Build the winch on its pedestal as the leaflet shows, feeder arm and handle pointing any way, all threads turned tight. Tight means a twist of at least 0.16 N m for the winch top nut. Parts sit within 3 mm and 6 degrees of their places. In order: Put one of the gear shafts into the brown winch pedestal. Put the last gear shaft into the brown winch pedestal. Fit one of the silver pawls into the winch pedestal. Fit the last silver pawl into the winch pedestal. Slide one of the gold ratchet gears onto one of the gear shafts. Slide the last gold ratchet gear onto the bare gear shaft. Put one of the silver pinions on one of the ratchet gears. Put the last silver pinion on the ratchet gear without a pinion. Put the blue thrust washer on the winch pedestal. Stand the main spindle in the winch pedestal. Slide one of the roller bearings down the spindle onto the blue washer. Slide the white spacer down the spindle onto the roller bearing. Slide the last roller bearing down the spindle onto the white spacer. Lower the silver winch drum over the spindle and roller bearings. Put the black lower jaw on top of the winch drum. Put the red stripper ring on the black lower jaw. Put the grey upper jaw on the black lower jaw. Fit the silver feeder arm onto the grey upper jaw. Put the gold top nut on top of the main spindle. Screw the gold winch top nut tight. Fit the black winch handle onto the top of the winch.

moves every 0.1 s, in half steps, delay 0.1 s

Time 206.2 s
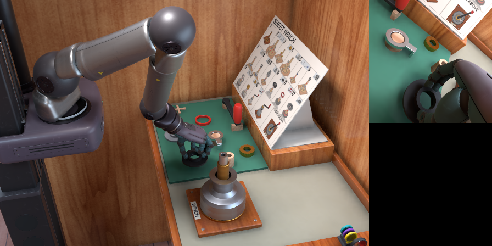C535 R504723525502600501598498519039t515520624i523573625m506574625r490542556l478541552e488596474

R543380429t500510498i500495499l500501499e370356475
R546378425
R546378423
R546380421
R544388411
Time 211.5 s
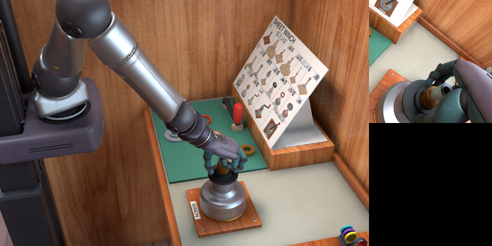C535 R522703482501600503598498519053t515512624i524581625m506581625r490540566l479539559e452576450

R499442587m500508500
R494464626e529454606
R487490648498500500500e550472611
R480520655
R474538656496500499500
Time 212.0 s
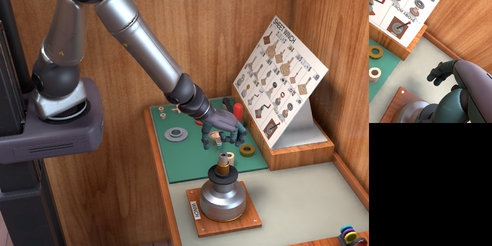C535 R521695504501600503598498519070t515505624i524589625m506589625r490540566l479539560e459568471

R470550655
R472554654e594546601
R475558652e594560601
R477562652498498500500e590570604
R479566651e580578613
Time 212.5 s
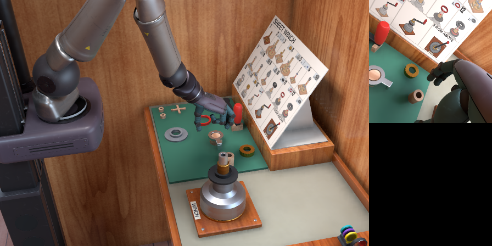C535 R516706537501600501598499519070t515504624i524589625m506590625r490540566l479539560e479577494

R481568651e568582617
R483568649500500498500e555588620
R483566647e543590618
R484562639e530586611
R486558627e517580601
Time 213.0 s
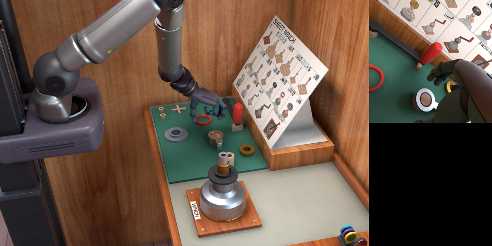C535 R513721570501600501598498520070t515504624i524589625m506590625r490540566l479539560e491596519

R487546599500500500500e508564580
R491532571e503548557
R495516538
hold
hold
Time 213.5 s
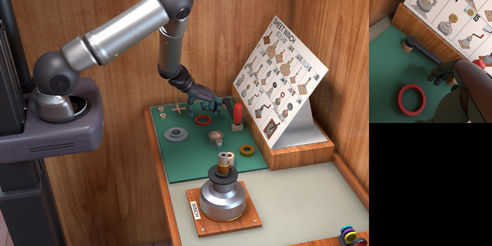C535 R511729588501600500598499520070t515504624i524589625m506590625r490540566l479539560e492605530

hold
R498512504
R497526508
R495532509
R497530508
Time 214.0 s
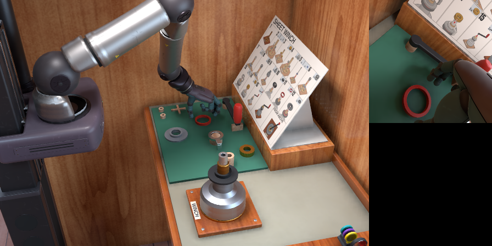C535 R511733590501600500598499520070t515504624i524589625m506590625r490540566l479539560e492608532

R495526505
R498522504
hold
hold
hold
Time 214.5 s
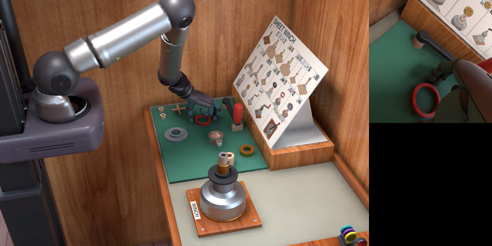C535 R511737591501600500598499520070t515504624i524589625m506590625r490540566l479539560e493612534

Rt500507500i500494500m500495500
hold
Ri500494500m500495500
Rt500506500i500495500m500495500
Ri500495500m500495500
Rt500505500i500495500m500495500
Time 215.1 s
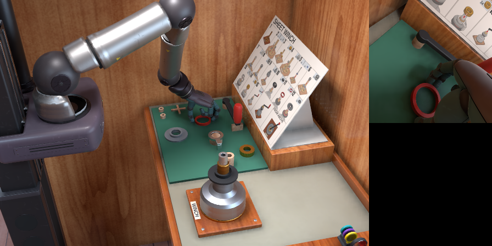C535 R511737591501600500598499520056t515510624i524581625m506582625r490540566l479539560e493612534

Rt500500501i500495500m500495500
Rt500501500i500500501m500499500
R498500498t500506500i500499500m500499500r500500499l500500499
Rt501510499i499498499m500498499r500500497l501500497
Rt501509499
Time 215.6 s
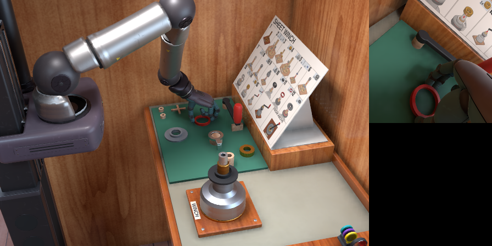C535 R511737591501600500598499520053t515511624i524579625m506579625r490540565l479539558e493612534

Ri500496500m500496500r500500497l501501497
Ri500496500m500496500r500500497l500500497
R500500498500500498500t500508500r500500497l500500498
Rr500500497l500500498
R498500498
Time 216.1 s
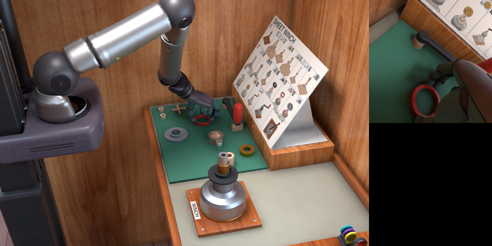C535 R511737591502600500598498520053t515511624i524578625m506579625r491540560l479539554e493612534

hold
R499488496m500497499r499501499l500501499
R499466490
R502442468
R506426434r500501499l500501499e492426438
R511418401e489412414
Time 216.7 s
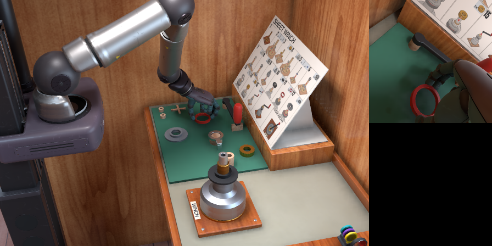C535 R511733589502600500598498520052t515511624i524578625m506579625r490541558l478540553e492608532

R513412379e479402397
R515412369e465400391
R513416363e454402389
R514424357e445410390
R513434350e437420391
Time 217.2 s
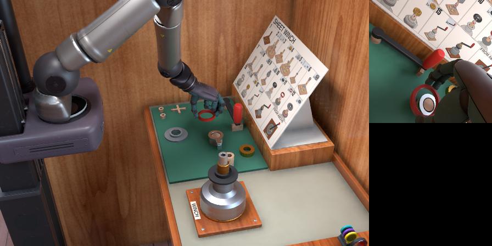C535 R514713562502600501598498520052t515511624i524578625m506579625r490541558l478541552e484584506

R511442346e431428392
R511444346e422436397
R511444346e414440402
R511444348e407448410
R511446346
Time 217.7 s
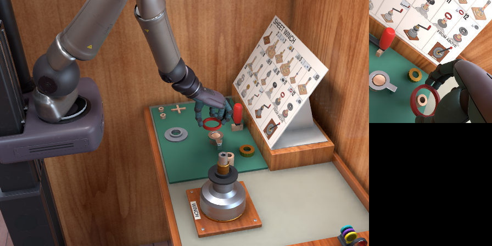C535 R517700529502600501598498520052t515512624i524578625m506579625r490541558l478541552e467569484

R511446346
R511446346
R511444346
R510452356
R510466376
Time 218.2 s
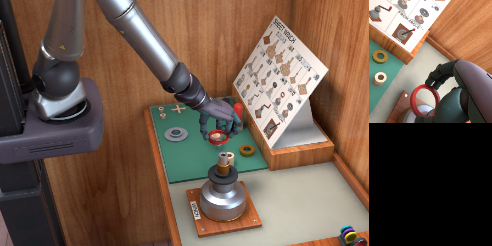C535 R520688497502600501598498520052t515512624i524578625m506579625r490541558l478541552e446564467

R505498410
R504540450
R500566482
R501570496
R498552500
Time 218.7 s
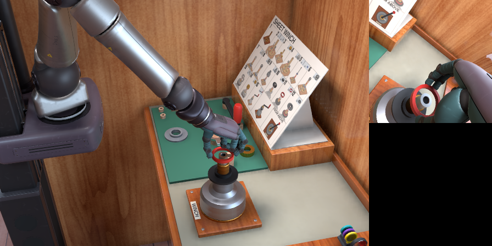C535 R522693482502600501598498520052t515512624i524578625m506579625r490541558l478541552e448571455

R498528502
hold
hold
hold
hold
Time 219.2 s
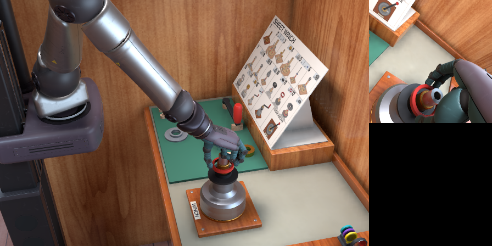C535 R522698482502600500598498520052t515512624i524578625m506579625r490541558l478541552e450573453

R500502500498500502500
R500504502
R502510502
R500512502
R498514500
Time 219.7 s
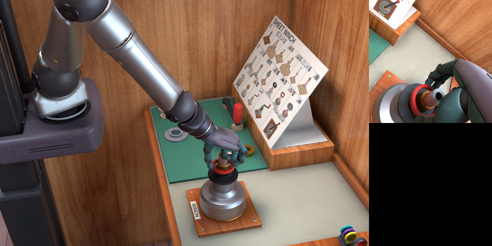C535 R522699482501600500598499520052t515512624i524578625m506579625r490541558l478541552e452573454

R498514500
R498516500
R498516500
R498516500e510516485
R498514500e510516487
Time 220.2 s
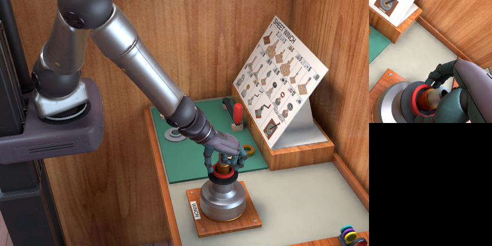C535 R522703482501600500598499520052t515512624i524578625m506579625r490541558l478541552e455577452

R498510500e507512491
Re502506496
hold
R498500502
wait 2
Rt500504500i500498500m500498500
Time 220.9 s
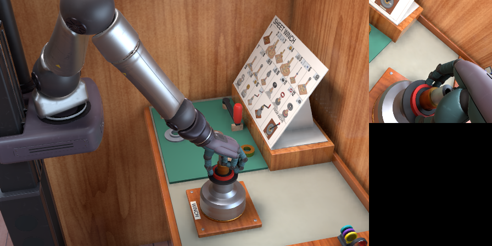C535 R522705482501600499598499520053t514511624i524578625m506579625r490541558l478541552e455578451

Rt501500500i500500501m500499500
R498500500500500500500t500498500i500502500m500502500
Rt500496500i500504500m500504500
Rt500493500i500509500m500508500r500500502l500500502
Rt500496500i500510500m500508500r500498503l500499504
Rm500507500r500499506
Rt500501500i500501500l501498503
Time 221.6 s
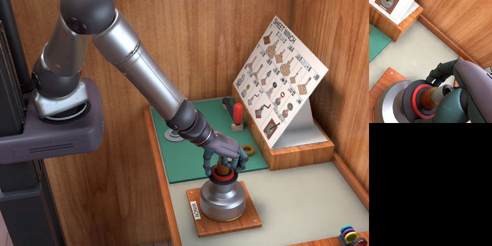C535 R522705482501600499598499520067t515505625i524587626m506587625r490541560l478541554e455578451

Rm500499500r500501503l501499503
Rr500500502l501499503
Ri500499500r500500502
hold
hold
R498474504
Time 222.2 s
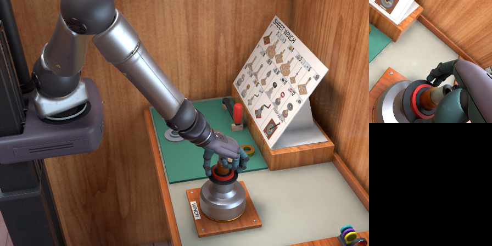C535 R522705482501600499598499520067t515506624i524588626m506588625r490540566l479539559e455578451

R495452511t500504500i500496500m500495500
R485442542
R472452581t500504500m500495500
R459486616t500504500i500496500m500497500e522472567
R451522633i500498500e557502556
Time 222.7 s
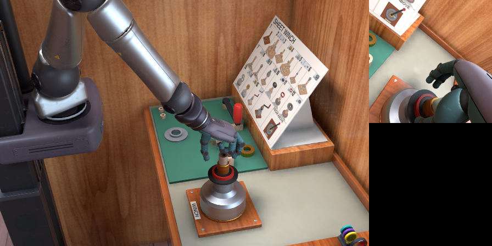C535 R519696493501600499598499520057t515511625i524584626m506582625r490540566l479539559e453569462

R444550638502500500500i500498500e589530548
R442562638t500503500i500498500m500498500e611550550
R440564638t500499500i500500499m500499500e619566560
R438564639t500499500i500500499m500501500e624580574
R436562639t500499500m500501500e619590592
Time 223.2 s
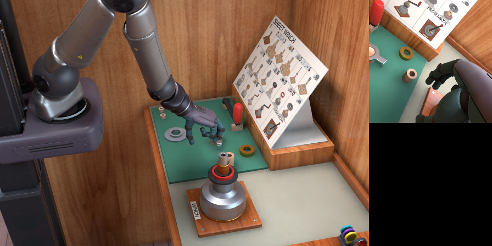C535 R507708524501600500598499519054t515512624i524581625m506581625r490540566l479539559e475579474

R434562639e611598611
R434560639i500500501e597602627
R434560637e579604637
R437556629500500498500e559600637
R443552616e538590628
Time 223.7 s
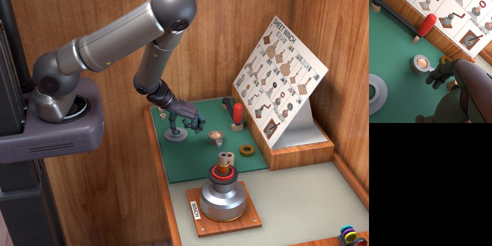C535 R493722554501600500598499520054t515512625i524582626m506581625r490540566l479539559e496601500

R454540591e521570601
R465528566
R481514536
R490506515
hold
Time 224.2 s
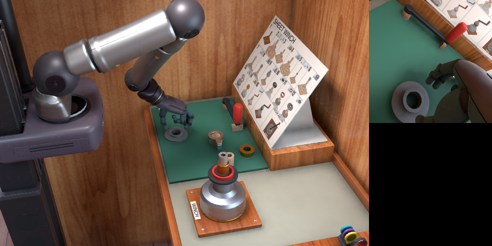C535 R487728567502600500598498519054t515512625i524582626m506581625r490540566l479539559e498611516

hold
hold
R500512502
R499526506
R497532508
R497530508
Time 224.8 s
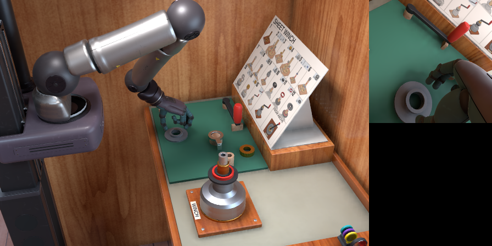C535 R487730568502600500598498520054t515512625i524582626m506581625r490540566l479539559e499613517

R497526506
R498522504
R496516499
R498506500
R498502498
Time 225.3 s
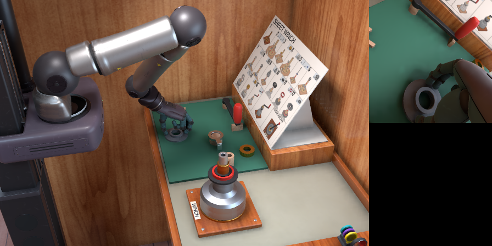C535 R486736570502600500598498520054t514512624i524582626m506581625r490540566l479539559e500618520

Rt501505500i500495500m500495500
hold
Rt501505500i500494500m500495500
Ri500494500m500495500
Ri500494500m500495500
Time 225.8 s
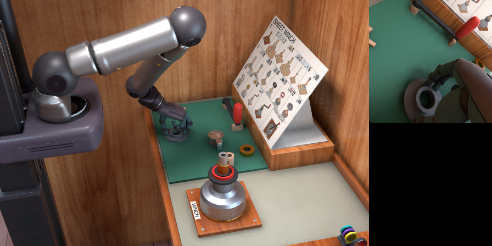C535 R486736570501600500598499520047t515514624i524575626m506576626r490540566l479539559e500618520

Rt500505500i500499500m500500499
Rt500505500
Rt500505500m500501500
Rt500505500
Rt500505500
Rt500501500
Rt501504499i499495499m500497499
Rt501507499i499493499m500496499r500500497l500500498
Rt501508499i499494499l501500497
Rr500500497
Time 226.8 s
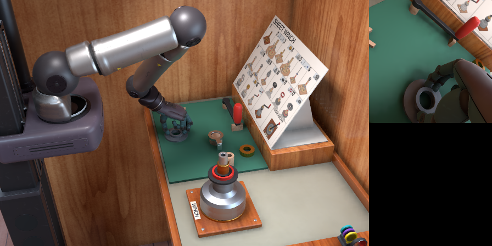C535 R487736570501600500598499520041t515519624i524574626m506575625r490540565l479539559e500618520

Rr500500497l501501497
Rr500500497
Rr500500497l500500498
Rr500501497l500501498
hold
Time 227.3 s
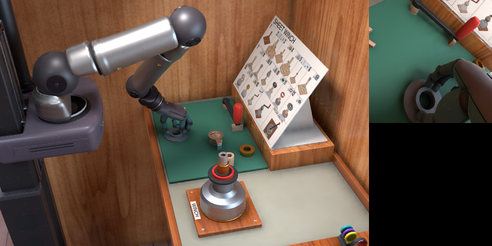C535 R487736570501600500598499520041t515519624i524574626m506575625r490540560l479540554e500618520

R499498496
R499480492
R504458482r499501499l500501499e496464471
R516438456e494436437
R530430423
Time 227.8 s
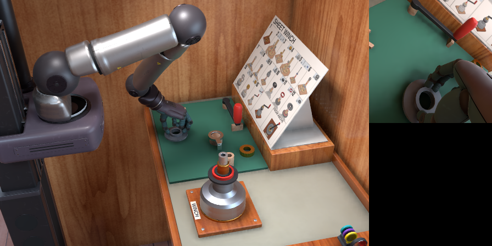C535 R487732568502600500598498520040t515519624i524574626m506575625r490542558l479541552e499613516

R541422396
R547420383
R550418377e430382366
R550418375e410384370
R550420373
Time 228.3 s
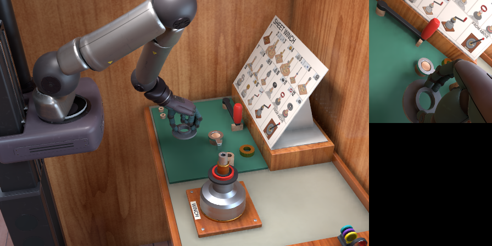C535 R497715546502600500598498519040t515519624i524574626m506575625r490542558l478542552e488589489

R550420373
R550422373
R550422373
R552422374
R553424372
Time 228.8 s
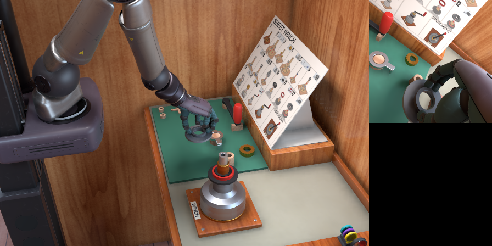C535 R508698519502600500598498520040t515519624i524574626m506575625r490542558l478542552e459567473

R551428369
R547432369t500507499
R542446372
R535462383
R523490414
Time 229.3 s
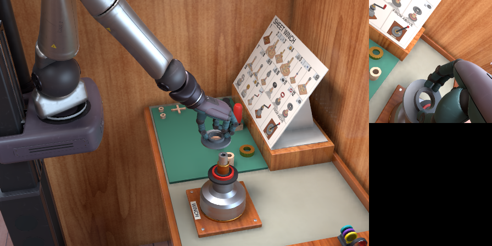C535 R519684491502600500598498520040t515519624i524574626m506575625r490542558l478542552e441562467

R513510447
R505516476
R501510490
hold
hold
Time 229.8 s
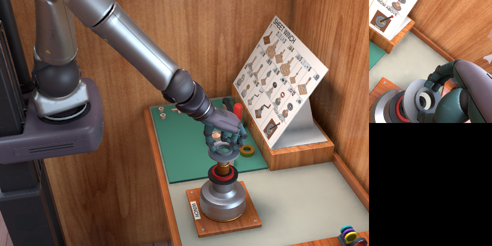C535 R522685482502600501598498520040t514519624i524574626m506575625r490542558l478542552e441565461

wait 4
R498500502
hold
hold
R498498502
hold
hold
R498502502500500502500
R498508500
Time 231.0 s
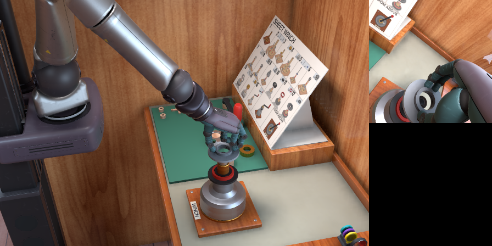C535 R521685482501600500598499519040t514519624i524574626m506575625r490542558l478542552e442564462

R500522500498500502500
R498534500
R498536500
R498532502
R498524500
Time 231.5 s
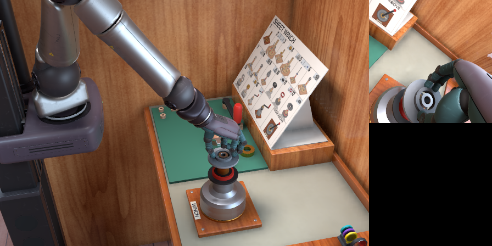C535 R522692482500600499598500520040t514519624i524574626m506575625r490542558l478542552e446568459

R498520500
R498520500
R498526502
R498528502e517526474
R498526502
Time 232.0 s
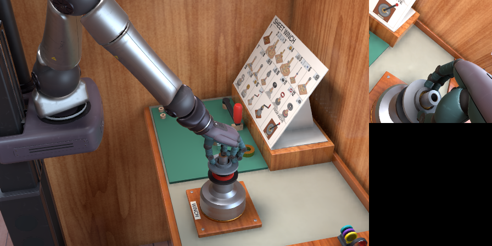C535 R522697482500600499598500520040t514519624i524574626m506575625r490542558l478542552e450572455

R498522500
R498516500
R498510500
hold
hold
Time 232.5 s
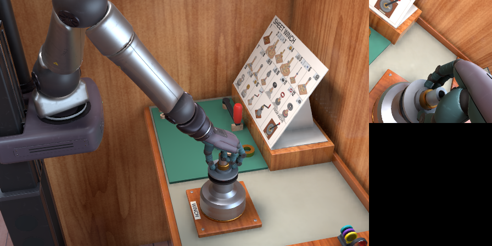C535 R522701482501600499598500519041t514519624i524574626m506575625r490542558l478542552e452575452

hold
Rt500504500i500498500m500499500
Rt501500500i500499500m500499500
Rt500498500i500502500m500502500
Rt500496500i500504500m500504500
Rt500494500i500508500m500507500r500500502l500499502
Rt500494500i500508500m500505500l500498504
Rt501495500i500506499r501497504l500500503
Rt501499500i500504499r501497504l501499504
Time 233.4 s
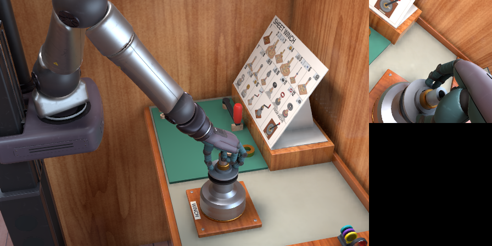C535 R522701482500600499598500520055t514512624i524582626m506581625r490542560l478540555e452575452

Ri499500500l501498503
Ri500498500r500500502l501499503
Rt500501500l500500502
Ri500498500r500501501
Rr500501501
Rr500501501
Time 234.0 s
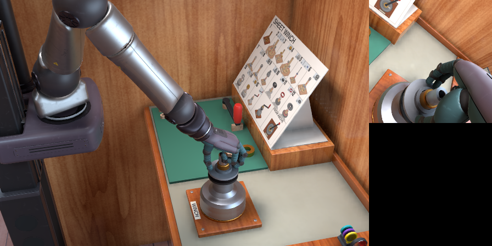C535 R522701482500600499598500519055t515512624i524581625m506582625r491540565l479539559e452575452

R498496500t500496500i500504500m500504500r499501502
R498476502
R499460508
R503470541
R506496581
R507524618
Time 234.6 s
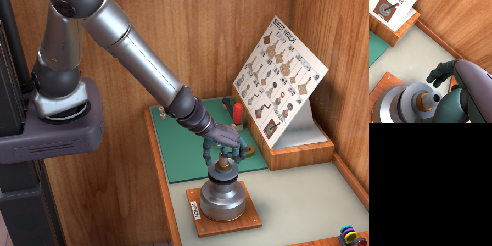C535 R522696486501600499598499519062t515508624i524585625m506585625r490540566l479539559e453571459

R507540638
R506548646502500500500e602534569
R503550648e602544573
R501552647e599552579
R499552649e595556591
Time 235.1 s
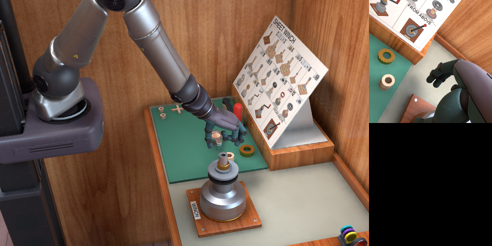C535 R524705516500600500598500519062t515508624i524585625m506585625r490540566l479539559e474578474

R496558647e591564594
R492562644e582572597
R487564631e573578592
R483562615500500500500e560576584
R483550587e544562566
